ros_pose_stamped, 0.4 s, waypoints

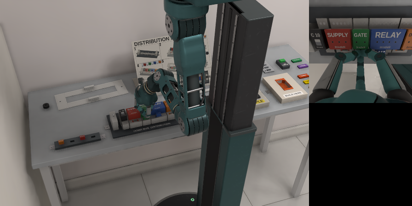R 156 -235 70, 1 -12 -99, -86 51 -7, 0, tips 0 -5 151, 5 3 151, -6 3 152. Base. Camera 459 966 1159, -21 -74 -64, -96 29 -2
pose: {position: {x: 0.1555, y: -0.2348, z: 0.0699}, orientation: {x: 0.494, y: -0.867, z: 0.054, w: 0.025}}
gripper: {position: 0.0000}
thumb: {thumb_x: 0.0000, thumb_y: -0.0055, thumb_z: 0.1514}
index: {index_x: 0.0053, index_y: 0.0030, index_z: 0.1511}
middle: {middle_x: -0.0056, middle_y: 0.0032, middle_z: 0.1521}
base: {forward: 0.0000, left: 0.0000, turn_left: 0.000}

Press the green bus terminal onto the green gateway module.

pose: {position: {x: 0.1552, y: -0.2325, z: 0.0847}, orientation: {x: 0.497, y: -0.866, z: 0.043, w: 0.030}}
gripper: {position: 0.0490}
thumb: {thumb_x: 0.0000, thumb_y: 0.0258, thumb_z: 0.1280}
index: {index_x: -0.0314, index_y: -0.0178, index_z: 0.1152}
middle: {middle_x: 0.0317, middle_y: -0.0184, middle_z: 0.1134}
base: {forward: -0.0004, left: 0.0000, turn_left: 0.000}
